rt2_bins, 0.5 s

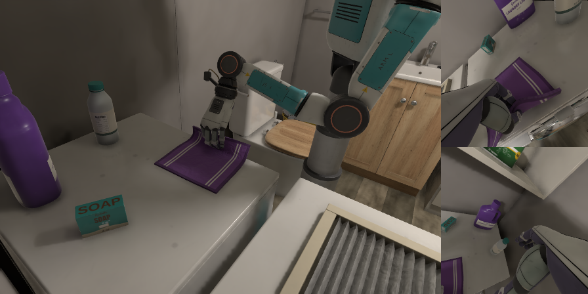R 534 -4 1279, 0 0 -100, 100 0 0, 93, tips 15 -10 122, 21 103 119, 4 105 123, -13 105 119, -28 101 98. L 430 57 889, -16 -18 -97, -65 -72 24, 4, tips 19 -46 119, 22 -61 122, 4 -68 123, -12 -68 120, -28 -70 108. Camera 529 737 1309, -14 -82 -55, -99 15 4

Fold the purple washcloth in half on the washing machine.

0 128 128 128 128 128 128 0 128 128 128 128 128 128 128 128 128 128 128 128 128 128 128 157 160 138 67 181 120 255 128 128 128 128 129 128 128 128 128 128 128 128 128 128 128
